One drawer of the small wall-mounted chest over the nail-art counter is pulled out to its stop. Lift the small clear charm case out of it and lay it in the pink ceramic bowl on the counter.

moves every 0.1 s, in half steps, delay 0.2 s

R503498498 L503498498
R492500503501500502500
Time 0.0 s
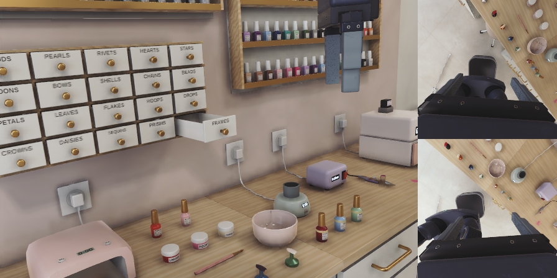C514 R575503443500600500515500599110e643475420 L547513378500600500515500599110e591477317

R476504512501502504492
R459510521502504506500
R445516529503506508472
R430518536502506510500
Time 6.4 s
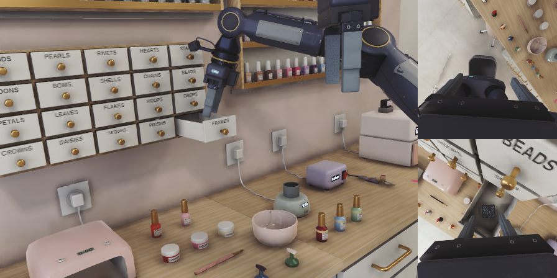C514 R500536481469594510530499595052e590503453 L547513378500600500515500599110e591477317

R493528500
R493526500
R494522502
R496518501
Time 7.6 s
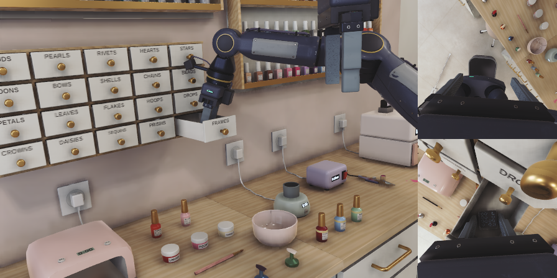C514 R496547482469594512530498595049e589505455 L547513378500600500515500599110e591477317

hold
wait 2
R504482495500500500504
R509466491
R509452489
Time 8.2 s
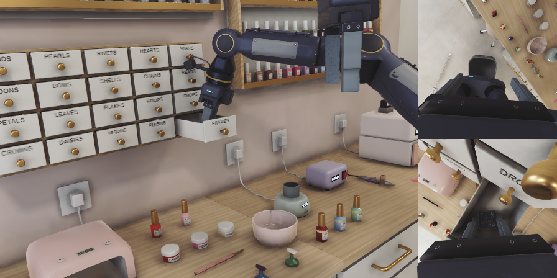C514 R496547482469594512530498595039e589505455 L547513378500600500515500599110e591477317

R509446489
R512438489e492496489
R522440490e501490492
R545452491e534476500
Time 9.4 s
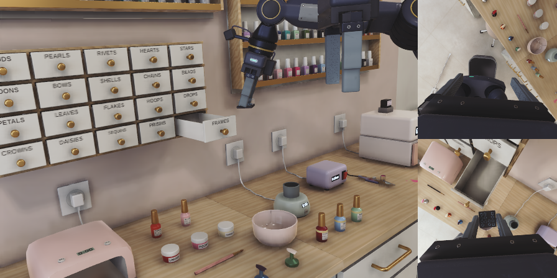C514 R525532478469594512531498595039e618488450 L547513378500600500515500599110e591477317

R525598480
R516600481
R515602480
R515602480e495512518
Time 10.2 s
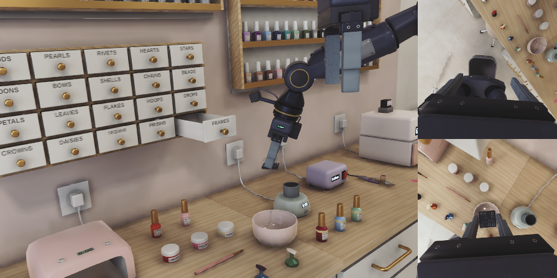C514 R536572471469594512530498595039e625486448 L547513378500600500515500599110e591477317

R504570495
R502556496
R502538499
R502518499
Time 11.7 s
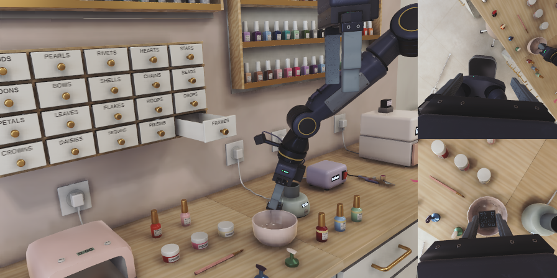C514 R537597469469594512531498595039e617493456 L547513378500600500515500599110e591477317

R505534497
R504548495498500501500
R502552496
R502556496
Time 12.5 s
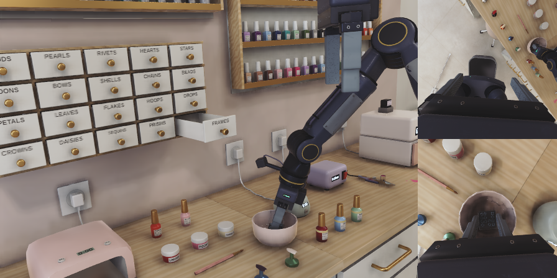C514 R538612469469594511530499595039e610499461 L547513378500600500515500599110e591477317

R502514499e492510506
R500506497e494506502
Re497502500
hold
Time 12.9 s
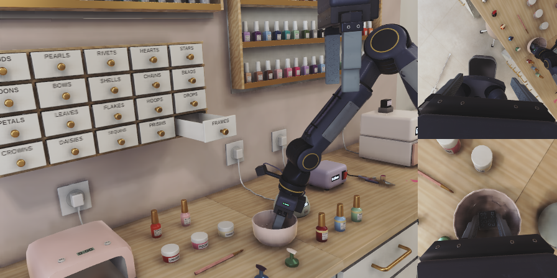C514 R537618469469594511530499595039e607502462 L547513378500600500515500599110e591477317

hold
R502498499500500500512
R502496499
R503482498
R505464497
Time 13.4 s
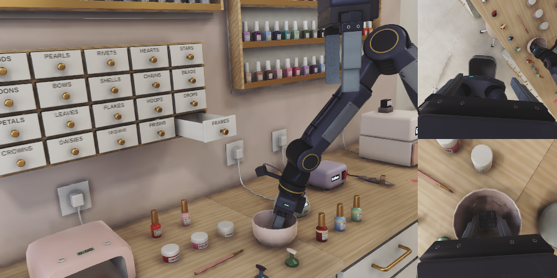C514 R537618469469594511530499595039e606503462 L547513378500600500515500599110e591477317

R509448496
R509436496501500502540
R513432494500500500540
R517430493500500500540
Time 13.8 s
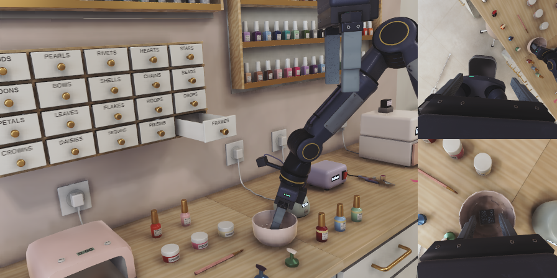C514 R538610469469594511530499595058e610499460 L547513378500600500515500599110e591477317

R526426492500500500530
R532426487
R532432487
R528442491
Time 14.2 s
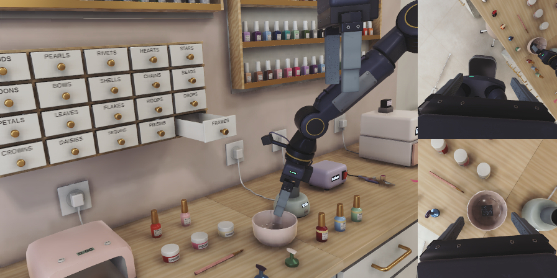C514 R542597468468594511531499595108e620491454 L547513378500600500515500599110e591477317

R520458493
R515470494
R508482494
hold
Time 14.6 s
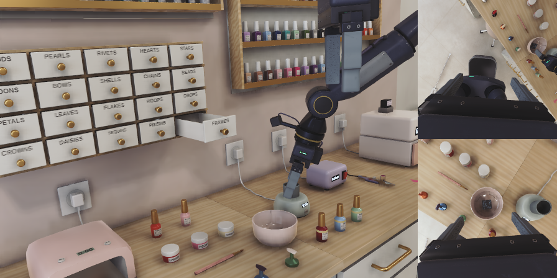C514 R548584466468594511531499595109e628484445 L547513378500600500515500599110e591477317

hold
hold
hold
R502498499
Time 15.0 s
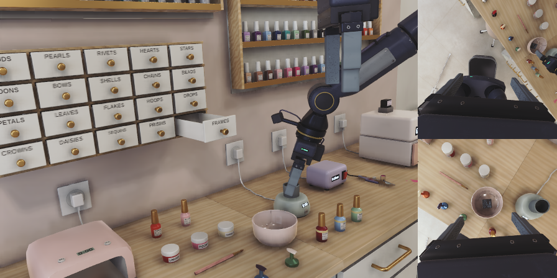C514 R548583466468594511531499595109e629483443 L547513378500600500515500599110e591477317

hold
hold
hold
hold
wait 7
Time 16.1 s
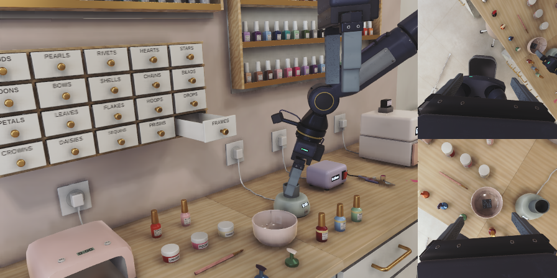C514 R548583466468594511531499595109e629483443 L547513378500600500515500599110e591477317

done
